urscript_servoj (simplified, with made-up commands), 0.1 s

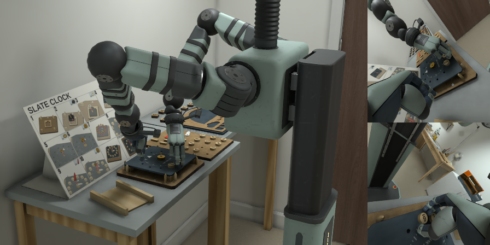R joints 111 15 36 112 7 -22 -116, 336 -24 53, 0 -1 -100, -53 85 -1, 29, tips 12 17 104, 20 58 106, 5 59 105, -8 35 50. L joints 120 43 35 126 13 3 -89, 395 112 96, 1 0 -100, -34 94 0, 0, tips 18 -37 67, 15 -40 104, 5 -36 62, -8 -34 55. Torso joints 769. Base. Camera -424 1337 741, 45 -83 -34, -88 -48 0
right: servoj([1.9371, 0.2615, 0.6275, 1.9570, 0.1145, -0.3879, -2.0255])
right: rq_move(164)
right: set_thumb([0.012, 0.017, 0.104])
right: set_index([0.020, 0.058, 0.106])
right: set_middle([0.005, 0.059, 0.105])
right: set_ring([-0.008, 0.035, 0.050])
left: servoj([2.0866, 0.7546, 0.6053, 2.2043, 0.2353, 0.0484, -1.5568])
left: rq_move(255)
left: set_thumb([0.018, -0.037, 0.067])
left: set_index([0.015, -0.040, 0.104])
left: set_middle([0.005, -0.036, 0.062])
left: set_ring([-0.008, -0.034, 0.055])
set_torso([0.769])
set_base([0.000, 0.000, 0.0000])

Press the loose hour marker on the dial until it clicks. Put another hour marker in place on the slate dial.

right: servoj([1.9828, 0.2849, 0.6354, 1.9896, 0.1201, -0.3975, -1.9958])
right: rq_move(153)
right: set_index([0.020, 0.062, 0.105])
right: set_middle([0.005, 0.061, 0.105])
right: set_ring([-0.008, 0.034, 0.054])
left: servoj([2.0764, 0.7211, 0.6234, 2.2238, 0.2332, 0.0864, -1.5224])
left: set_ring([-0.008, -0.034, 0.056])
